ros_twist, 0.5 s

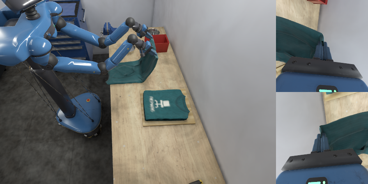R 809 -111 1192, 77 -2 -63, -63 1 -77, 4. L 818 106 1191, 78 -2 -63, 63 -1 78, 5. Base. Camera 528 -1018 1991, 10 57 -81, 99 -14 3

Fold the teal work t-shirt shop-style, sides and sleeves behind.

right_twist: {linear: {x: 0.053, y: -0.001, z: -0.043}, angular: {x: 0.00, y: 0.00, z: 0.00}}
right_gripper: {position: 0.000}
left_twist: {linear: {x: 0.053, y: -0.002, z: -0.044}, angular: {x: 0.00, y: 0.00, z: 0.00}}
left_gripper: {position: 0.000}
cmd_vel: {linear: {x: 0.000, y: 0.000}, angular: {z: 0.000}}
